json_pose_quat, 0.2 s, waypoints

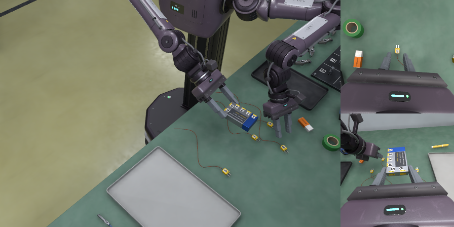R 453 356 168, 10 85 -51, 99 -12 0, 60. L 361 536 68, 24 43 -87, 88 -48 0, 33. Camera 1217 589 1059, -55 -33 -77, -53 85 2
{"right": {"position": [0.453, 0.356, 0.168], "rotation": [0.327, -0.650, -0.578, -0.369], "gripper": 0.060}, "left": {"position": [0.361, 0.536, 0.068], "rotation": [0.130, -0.832, -0.492, -0.221], "gripper": 0.033}}

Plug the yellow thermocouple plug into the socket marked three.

{"right": {"position": [0.454, 0.357, 0.168], "rotation": [0.328, -0.650, -0.577, -0.370], "gripper": 0.039}, "left": {"position": [0.362, 0.536, 0.056], "rotation": [0.135, -0.829, -0.496, -0.222]}}
